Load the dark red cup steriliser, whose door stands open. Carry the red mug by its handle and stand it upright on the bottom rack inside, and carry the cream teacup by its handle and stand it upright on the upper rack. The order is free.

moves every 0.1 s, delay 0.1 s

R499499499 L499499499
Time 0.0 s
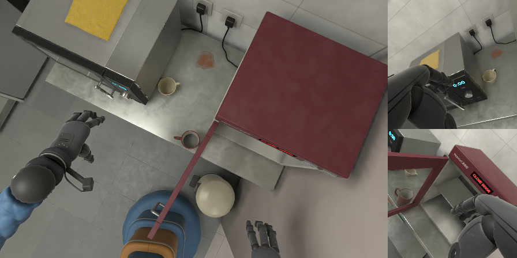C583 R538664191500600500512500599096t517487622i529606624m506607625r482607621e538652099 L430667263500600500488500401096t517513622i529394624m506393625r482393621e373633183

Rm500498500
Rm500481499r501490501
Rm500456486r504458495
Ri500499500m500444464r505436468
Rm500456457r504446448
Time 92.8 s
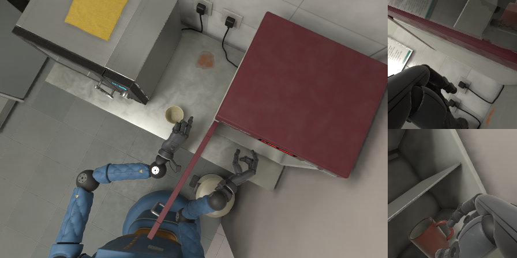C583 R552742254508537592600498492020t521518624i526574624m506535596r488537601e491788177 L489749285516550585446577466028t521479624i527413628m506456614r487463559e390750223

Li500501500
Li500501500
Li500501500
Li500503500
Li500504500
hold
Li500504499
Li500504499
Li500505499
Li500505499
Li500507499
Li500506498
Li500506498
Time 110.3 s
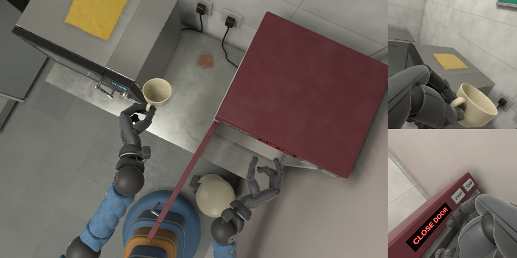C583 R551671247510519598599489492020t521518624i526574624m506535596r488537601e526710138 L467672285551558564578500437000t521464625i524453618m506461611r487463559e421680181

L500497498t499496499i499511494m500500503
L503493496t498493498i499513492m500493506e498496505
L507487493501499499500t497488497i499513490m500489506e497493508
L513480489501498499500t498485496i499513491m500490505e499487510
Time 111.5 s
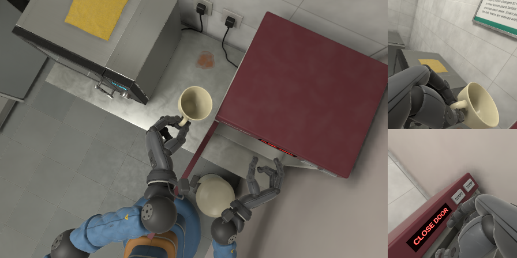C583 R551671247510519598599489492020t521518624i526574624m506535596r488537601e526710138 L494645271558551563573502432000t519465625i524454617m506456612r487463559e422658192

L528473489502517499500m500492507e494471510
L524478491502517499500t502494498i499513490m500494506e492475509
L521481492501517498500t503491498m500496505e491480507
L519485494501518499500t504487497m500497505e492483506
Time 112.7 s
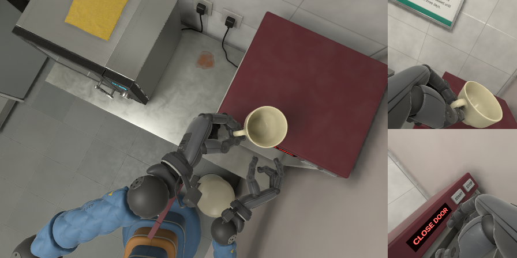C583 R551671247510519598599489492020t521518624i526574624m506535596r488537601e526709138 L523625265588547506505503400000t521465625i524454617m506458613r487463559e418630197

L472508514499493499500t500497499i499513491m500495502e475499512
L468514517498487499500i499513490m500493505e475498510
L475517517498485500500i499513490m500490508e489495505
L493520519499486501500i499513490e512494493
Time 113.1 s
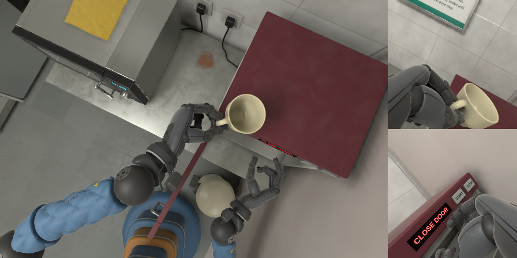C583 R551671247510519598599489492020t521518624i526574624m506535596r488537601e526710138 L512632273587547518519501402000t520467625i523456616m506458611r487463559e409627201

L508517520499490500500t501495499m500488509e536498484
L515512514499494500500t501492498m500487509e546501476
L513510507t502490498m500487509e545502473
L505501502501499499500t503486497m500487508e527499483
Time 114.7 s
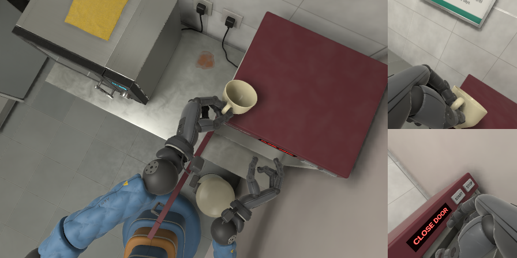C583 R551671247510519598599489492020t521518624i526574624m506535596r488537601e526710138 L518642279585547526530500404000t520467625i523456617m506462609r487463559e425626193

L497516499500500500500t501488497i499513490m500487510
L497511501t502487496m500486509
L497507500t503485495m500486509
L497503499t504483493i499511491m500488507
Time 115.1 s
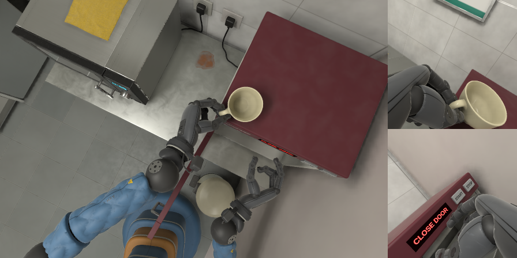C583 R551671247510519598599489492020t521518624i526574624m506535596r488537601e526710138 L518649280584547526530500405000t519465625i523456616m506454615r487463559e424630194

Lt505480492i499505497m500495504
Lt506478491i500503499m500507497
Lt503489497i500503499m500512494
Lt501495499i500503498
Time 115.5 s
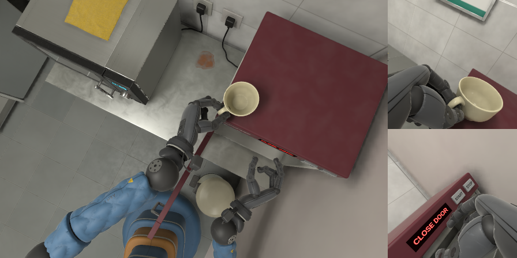C583 R551671247510519598599489492020t521518624i526574624m506535596r488537601e526710138 L518650280584547526530500404000t521464624i524454617m506448620r487463559e424631194

Lt500496499i500503498
L497499497t500492499
L496499496t501488498
Lt501485496
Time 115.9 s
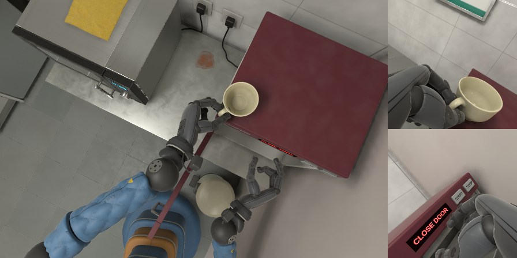C583 R551671247510519598599489492020t521518624i526574624m506535596r488537601e526710138 L518650280584547526530500405000t520466625i523455616m506450619r487463559e424631194

L497499497t501482495
Lt501480493
hold
Lt500509500i500496504m500501500
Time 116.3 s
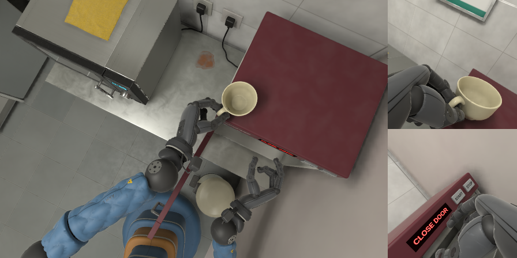C583 R551671247510519598599489492020t521518624i526574624m506535596r488537601e526710138 L518650279584547526530500404000t521463625i524454617m506449619r487463559e423630195

Lt502518499i501485506
Lt504518499m500501500
Lt502521499i501484506m500501499
Lt499508500i501484504
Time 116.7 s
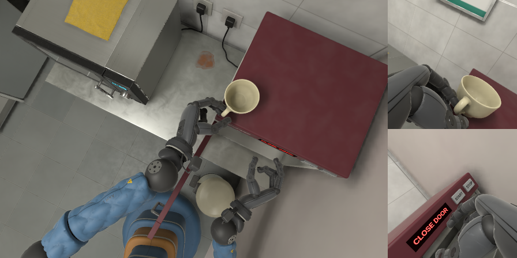C583 R551671247510519598599489492020t521518624i526574624m506535596r488537601e526710138 L518650280584547526530500405021t523482624i525440623m506449620r487463559e423630195

Lt497500500i501488502
Lt498494500i501494500
Lt499494500
Li500502500
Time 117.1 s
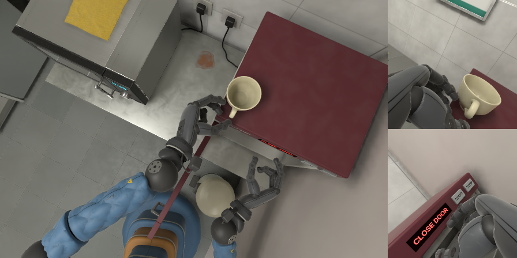C583 R551671247510519598599489492020t521518624i526574624m506535596r488537601e526710138 L518650279584547526530500404025t521481624i526429625m506449619r487463559e423630195

hold
Li500501500
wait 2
Rt500503500i500495500m500505508r501492489
Rr501491489
Rm500505508r501492488
Rm500503506r500493488
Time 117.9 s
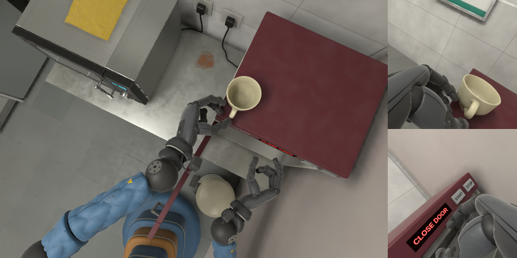C583 R551671247510519598599489492018t521520624i526571625m506539602r488531594e526710138 L518650279584547526530500404023t521480624i526431625m506449619r487463559e423630195

Rm500502505r500496490
Rm500502505r500497491
Rm500502505r500500494
Rm500502505r500501495
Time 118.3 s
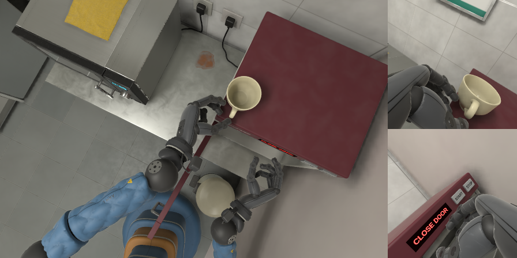C583 R551671247510519598599489492018t521521624i526569624m506542609r489524580e526710138 L518650279584547526530500404023t521480624i526431625m506449619r487463559e423630195

Rr500501495
Rr500502495
Rr500502496
Rr500502496
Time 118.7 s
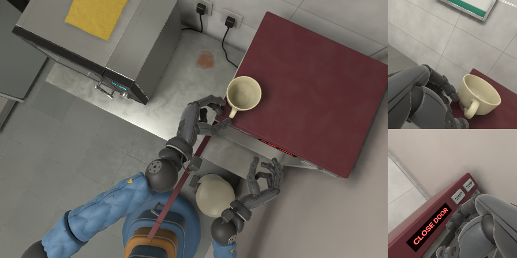C583 R551671247510519598599489492019t521521624i526569624m506544613r488526574e526710138 L518650279584547526530500404023t521480624i526431625m506449619r487463559e423630195

Rr500502496
Rr500502496
Rr500503496
R498498499r500503496
Rr500503496
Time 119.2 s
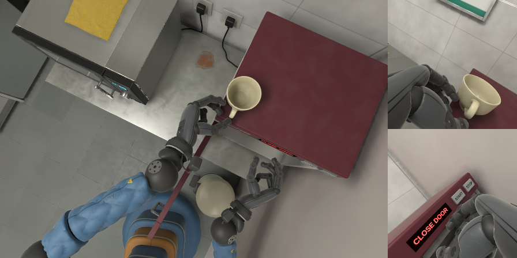C583 R551671247510519598599489492019t521521624i526569624m506544613r488529568e526710138 L518650279584547526530500404023t521480624i526431625m506449619r487463559e423630195

Rr500503496
Rr500503497
Rr500503497
R495495500498500498500r500503497 L495497497
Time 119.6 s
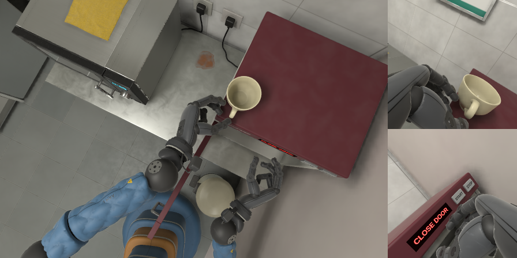C583 R551671247510519598599489492019t521521624i526569624m506544613r487533563e526710138 L518650279584547526530500404023t521480624i526431625m506449619r487463559e423630195

R490489502496500495500r500503497e500497505 L490495495e487501508
R485483505493500492500r500503498e500491516 L481491493e472500515
R480479508489500489500 L472486489e459496519
R477476510487501487500e501494515 L462486490500499500500e453492518
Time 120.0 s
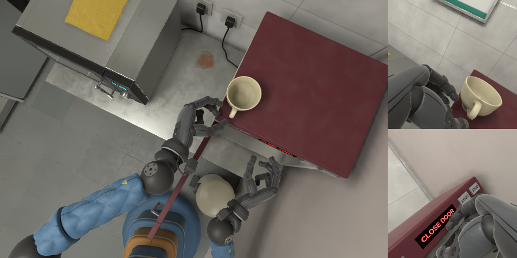C583 R547667249512526596598479493019t521521624i526569624m506544613r487537559e526707145 L512648277584547527530500405023t521480624i526431625m506449619r487463559e410629201

R477475510487501487500e498484530 L454491493499499501500e451492515
R478475511487501487500e498483532 L449497497499498503500e451495511
R479476511487500487500e506479531 L447504502499497503500e453498507
R481476511488500487500e510475530 L447505504498497503500e455498504
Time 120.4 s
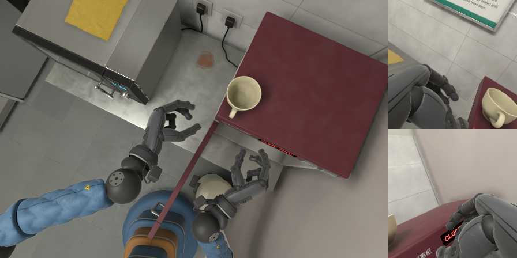C583 R538658253519539590592461497019t521521624i526569624m506544613r487538559e525702154 L495645275583548528532500405023t521480624i526431625m506449619r487463559e393627205

R482477511488501487500e503475529 L447506503498497504500e457499501
R481476512487501487500 L447505502499497503500e459499499
R481476512487501487500e494474527 L447504502499497503500e459499496
R482477513488501487500e501469525 L453504502499497503500e465500495
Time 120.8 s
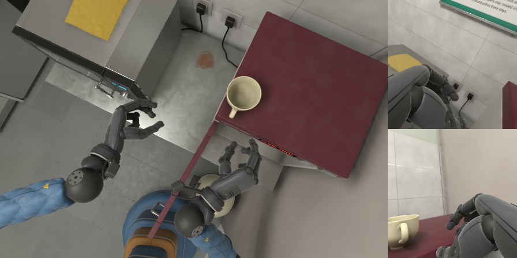C583 R529647259531552579581441507019t521521624i526569624m506544613r487538559e526688170 L468648277578553532538500407023t521480624i526431625m506449619r487463559e368626205

R484478513488501487500e502468523 L465502501499498502500e474500495
R488480513488501487500e496471521 L479502500e485500497
R489480515488501487500
R491480516488501487500 L499499498
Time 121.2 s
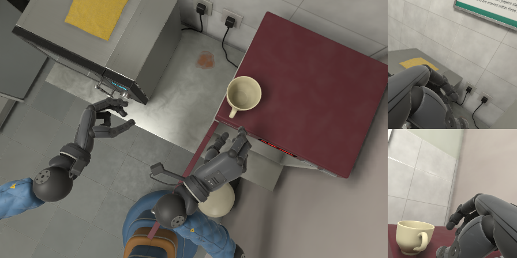C583 R523639265545558568567428517019t521521624i526569624m506544613r487538559e524675180 L455650278576555533540500408023t521480624i526431625m506449619r487463559e359625203

R492480516488501487500
R494481517488502487500
R495483518489502487500
R496485518489502487500
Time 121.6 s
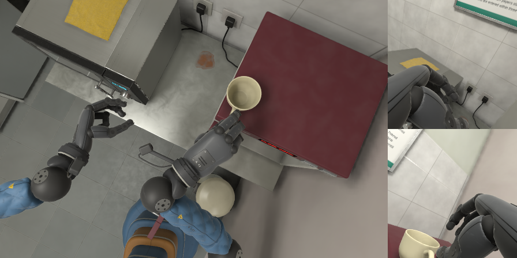C583 R521632272557559557554421529019t521521624i526569624m506544613r487538559e521666185 L455650278576555533540500408023t521480624i526431625m506449619r487463559e359625203

R497488518488502487500
R498494515490501488500
R498501510494500492500
R499504505497501496500
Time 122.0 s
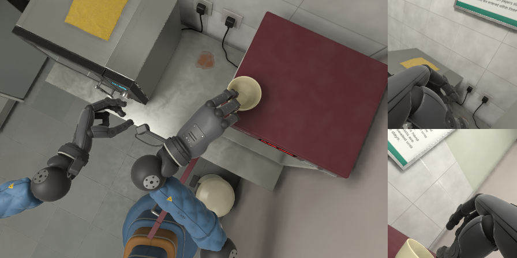C583 R519627280570555545539417541019t521521624i526569624m506544613r487538559e516656189 L455650278576555533540500408023t521480624i526431625m506449619r487463559e359625203

hold
hold
R500499498500499500500
hold
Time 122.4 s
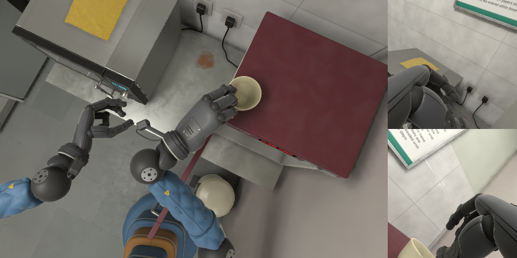C583 R519628281573554543536417543019t521521624i526569624m506544613r487538559e515655189 L455650278576555533540500408023t521480624i526431625m506449619r487463559e359625203

hold
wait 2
R501499497 L502499499
R502499497 L503499499
hold
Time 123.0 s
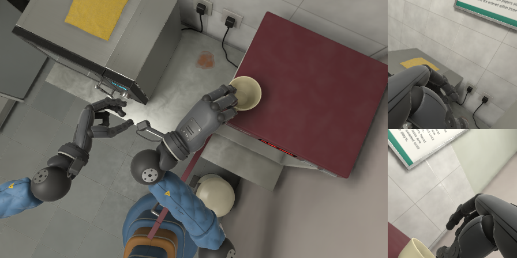C583 R519629281573554543536417543019t521521624i526569624m506544613r487538559e515656189 L455650278576555533540500408023t521480624i526431625m506449619r487463559e359625203

hold
hold
R500505499499501500500
R500512499498501500500
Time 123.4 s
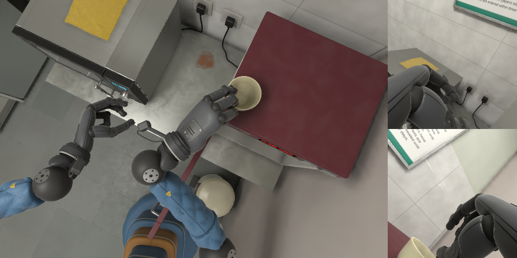C583 R520630281573554542536418544019t521521624i526569624m506544613r487538559e515656189 L456650278576555533540500408023t521480624i526431625m506449619r487463559e360626203

R501518499498502499500
R502520498498502499500
R506518494498501499500 L500498499
R511512490499501499500
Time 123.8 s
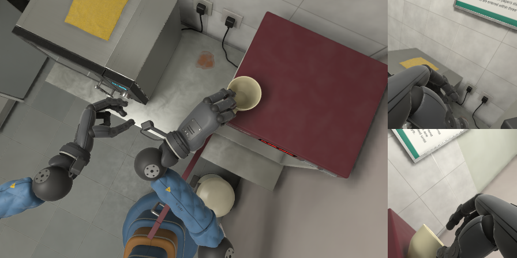C583 R521638281574554539536419546019t521521624i526569624m506544613r487538559e516660188 L455650278576555533540500408023t521480624i526431625m506449619r487463559e360626203

R515505487e517507495
R517500486502500499500
R516498488503500499500
R510496490502500499500
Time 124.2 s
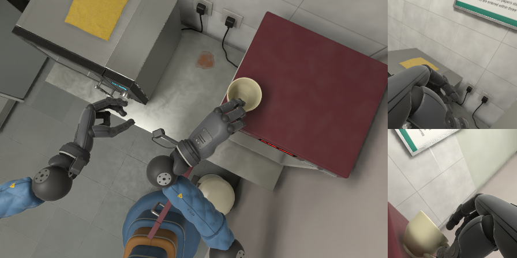C583 R527640276575553539535417544019t521521624i526569624m506544613r487538559e522664185 L456650278576555533540500408023t521480624i526431625m506449619r487463559e360626203

R499491488501500500500
R491486485502501502500
R494488485504501508500
R502494486507501514500
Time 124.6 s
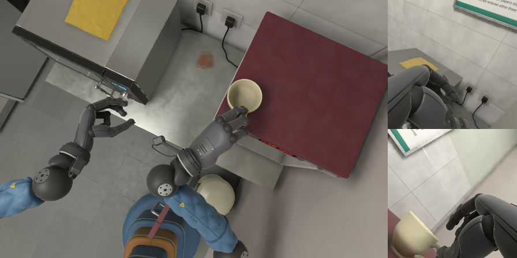C583 R526636271574553541537417541019t521521624i526569624m506544613r487538559e525665184 L456650278576555533540500408023t521480624i526431625m506449619r487463559e360626203

R507499486508501516500
R508500487508501516500
R507500489508501516500
R506499490508501515500
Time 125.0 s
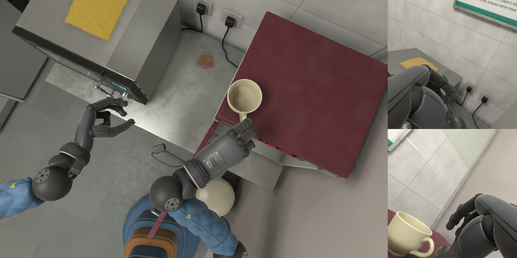C583 R529637266560565547557424532019t521521624i526569624m506544613r487538559e525668183 L456650278576555533540500408023t521480624i526431625m506449619r487463559e360626203

R506499490508501515500
R505499490508501516500e499503499
R505498491508501516500e499502499
R505497492508501515500
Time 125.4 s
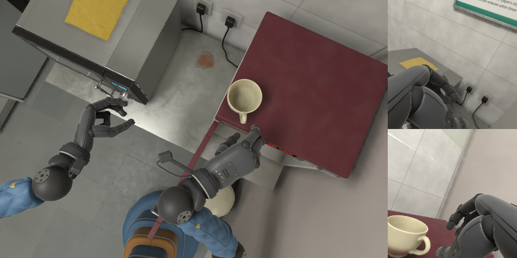C583 R531637263544572555575437522019t521521624i526569624m506544613r487538559e524670182 L456650278576555533540500408023t521480624i526431625m506449619r487463559e360626203

R504497493509500515500
R503497493509500516500
R503497493508501516500
R503497493508501515500
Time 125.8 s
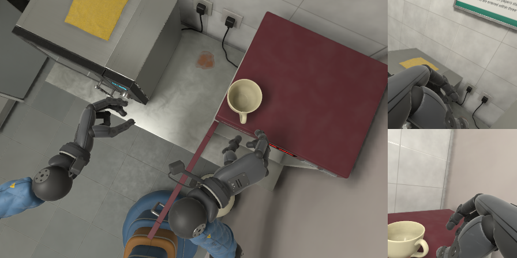C583 R532636261526572564588455515019t521521624i526569624m506544613r487538559e523672181 L456650278576555533540500408023t521480624i526431625m506449619r487463559e360626203

R502497494509500515500
R502497495509500515500
R502499495508500515500
R502501497509500515500e495506498
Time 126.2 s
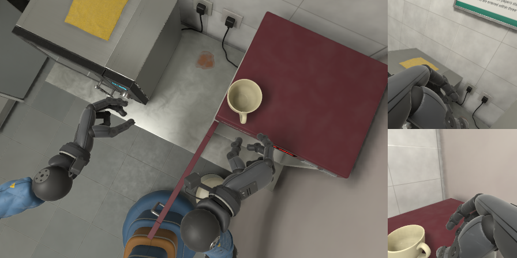C583 R533635259507567574597479510019t521521624i526569624m506544613r487538559e519675181 L456650278576555533540500408023t521480624i526431625m506449619r487463559e360626203

R502505500509500515500
R502508503508501514500
R501510506505500510500
R499510507503500505500e503504497
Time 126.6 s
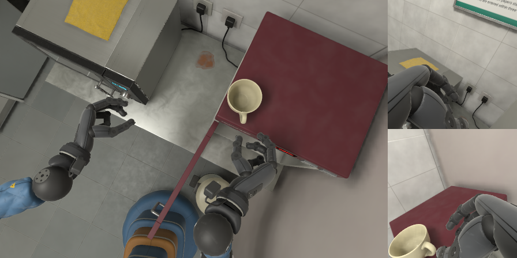C583 R533638260495559581600497508019t521521624i526569624m506544613r487538559e517678180 L456650278576555533540500408023t521480624i526431625m506449619r487463559e360626203

R499506504e507502498
hold
hold
hold
hold
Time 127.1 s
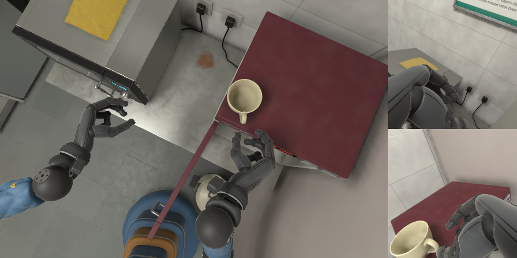C583 R533641262494557582600500508019t521521624i526569624m506544613r487538559e518679179 L456650278576555533540500408023t521480624i526431625m506449619r487463559e360626203

hold
R497502502500502500500
R495507506500504500500
R494509512500505500500
R495510516500505500500
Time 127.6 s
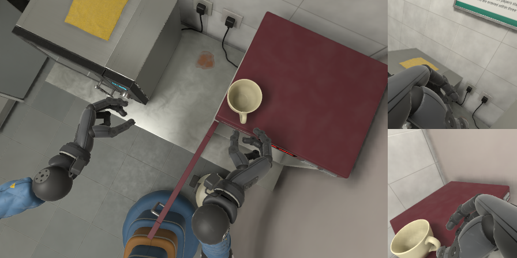C583 R532642264496557582600500505019t521521624i526569624m506544613r487538559e516680179 L456650278576555533540500408023t521480624i526431625m506449619r487463559e360626203

R497508516e501494503
R499506513500502500500e510493502
R502503508e510493502
R501501505e507495501
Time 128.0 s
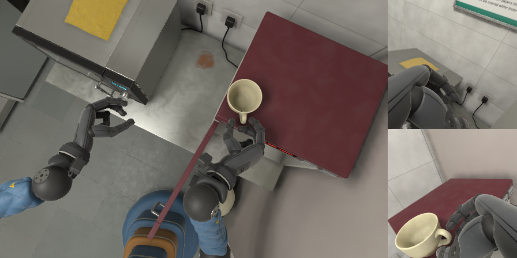C583 R530647271501558582600499499019t521521624i526569624m506544613r487538559e516677180 L456650278576555533540500408023t521480624i526431625m506449619r487463559e360626203

R500500502e504497501
hold
hold
hold
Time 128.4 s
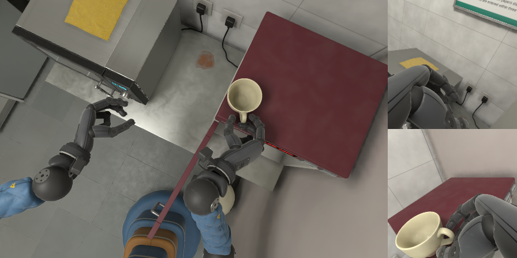C583 R531648273501558582600500499019t521521624i526569624m506544613r487538559e518676180 L456650278576555533540500408023t521480624i526431625m506449619r487463559e360626203

Rt499511500i499492500
Rt499517500i498484495
Ri499484495
Rt500509500i499484494
Ri499487494
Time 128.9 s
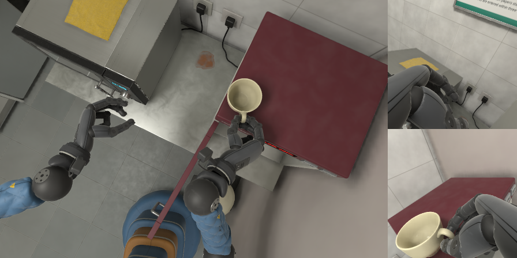C583 R531648273501558582600500499000t520536624i524554620m506543613r487538559e518676180 L456650278576555533540500408023t521480624i526431625m506449619r487463559e360626203

Rt500503500i499486493m500501501
Rt501506499i499486492m500502502
Rt501509498i499486491m500503504
Rt501512496i499486491m500505505
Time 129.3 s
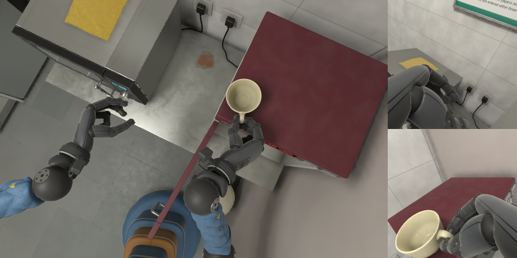C583 R531648273501558582600500499000t520535625i524548618m506542612r487538559e518676180 L456650278576555533540500408023t521480624i526431625m506449619r487463559e360626203

Rt501515495m500508507
Rt502517494i499486491m500510508
hold
hold
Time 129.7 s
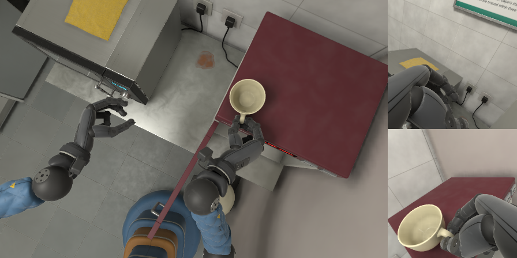C583 R531648273501558582600500499000t521537624i524548618m506543614r487538559e518676180 L456650278576555533540500408023t521480624i526431625m506449619r487463559e360626203

hold
hold
R499497498
hold
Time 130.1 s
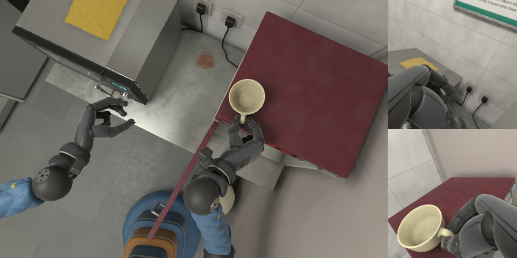C583 R530647273501558582600500499000t520537624i524548618m506545616r487538559e518676180 L456650278576555533540500408023t521480624i526431625m506449619r487463559e360626203

hold
hold
R500495498
R500491498
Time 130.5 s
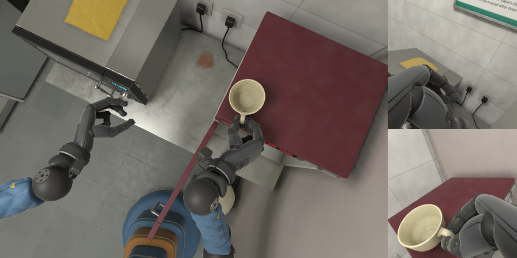C583 R530647273501558582600500499000t520537624i524548618m506545616r487538559e518676180 L456650278576555533540500408023t521480624i526431625m506449619r487463559e360626203

R500486499
R500482499
R500482498
R500485498
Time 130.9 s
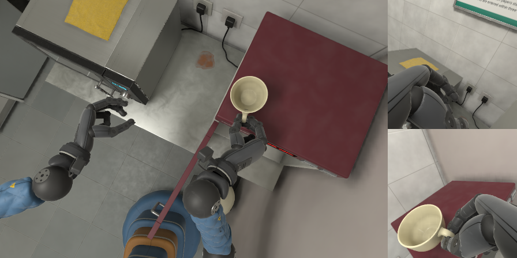C583 R530640273501558582600500499000t520537624i524548618m506546616r487538559e518671183 L456650278576555533540500408023t521480624i526431625m506449619r487463559e360626203

R500492498
R499496498501500500500
hold
hold
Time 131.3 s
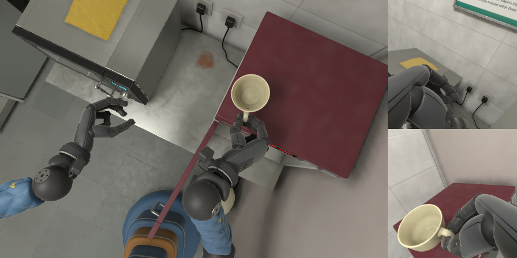C583 R530639273501557582600500499000t520537624i524548618m506546616r487538559e518670183 L456650278576555533540500408023t521480624i526431625m506449619r487463559e360626203

hold
hold
R500499498
hold
